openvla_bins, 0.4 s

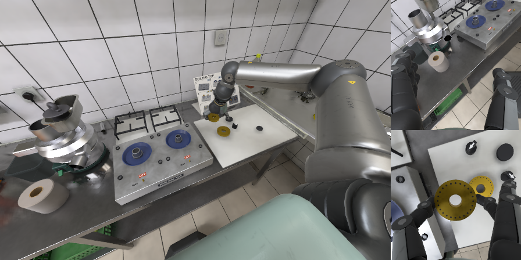R 107 -76 751, -6 39 92, 98 -16 13, 62, tips 0 -41 144, 23 83 143, 0 38 146, -23 81 144. L -528 266 176, 13 -24 96, 90 44 -1, 126, tips 0 76 145, 23 -74 147, 0 -74 147, -23 -74 147. Base. Head -24 45. Camera 1472, 0 -71 -71

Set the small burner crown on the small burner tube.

87 142 113 128 115 114 96 128 128 128 128 128 128 128 128 128 128 128 128 128 128 128 128 128 128 255 128 128 128 128 128 128 128 128 128 128 128 128 128 128 128 128 128
